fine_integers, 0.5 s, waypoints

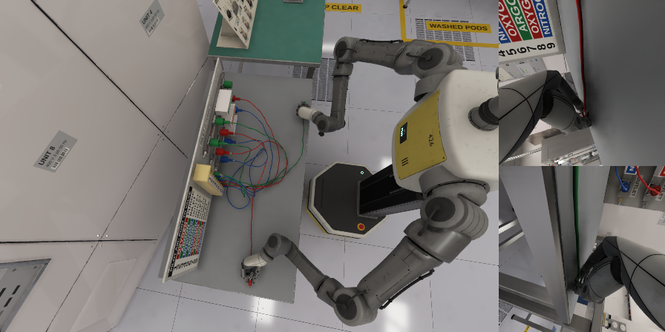R 435 -372 761, 0 -87 -50, 100 0 1, 0, tips 17 38 133, 18 61 134, 7 47 70, -11 45 62. L 591 561 762, -5 87 -50, -100 -6 0, 1, tips 16 -37 135, 17 -63 137, 7 -47 80, -11 -43 71. Base. Camera 546 369 1877, 12 -29 -95, -98 -16 -7
43469,-37175,76111,15859,15742,-9117,19,1661,3805,13289,1769,6137,13382,723,4749,6971,-1106,4510,6177,59061,56110,76156,-16350,15409,9437,140,1625,-3709,13498,1690,-6266,13723,702,-4673,8032,-1075,-4344,7084,0,0,0

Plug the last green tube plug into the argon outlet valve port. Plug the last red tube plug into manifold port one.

43976,-36861,79532,15895,15846,-9096,0,1770,5453,12667,2055,4540,12756,719,4847,6765,-1104,4550,6076,59238,55377,79770,-16357,15610,9394,0,1856,-5640,12703,2107,-3927,12738,705,-4683,7401,-1073,-4348,6504,4,29,1
